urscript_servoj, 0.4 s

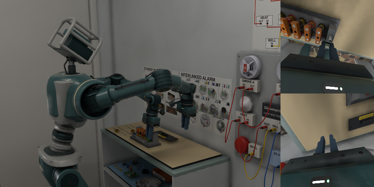R joints 112 38 -126 80 -61 66 32, 544 -231 143, 2 16 -99, 2 99 16, 16. L joints 91 -5 -106 73 -76 81 76, 409 -80 72, -16 6 -99, 0 -100 -7, 15. Torso joints 395. Base. Camera -473 -1561 646, 48 85 -19, 87 -50 -3
servoj([1.9490, 0.6647, -2.1976, 1.4011, -1.0597, 1.1587, 0.5537]) # right
rq_move(219) # right
servoj([1.5910, -0.0801, -1.8450, 1.2795, -1.3286, 1.4142, 1.3241]) # left
rq_move(221) # left
set_torso([0.395])
set_base([0.000, 0.000, 0.0000])

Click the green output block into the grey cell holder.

servoj([1.9481, 0.6634, -2.1974, 1.3991, -1.0591, 1.1594, 0.5531]) # right
servoj([1.5504, -0.0433, -1.8132, 1.2372, -1.2827, 1.4133, 1.2320]) # left
rq_move(255) # left
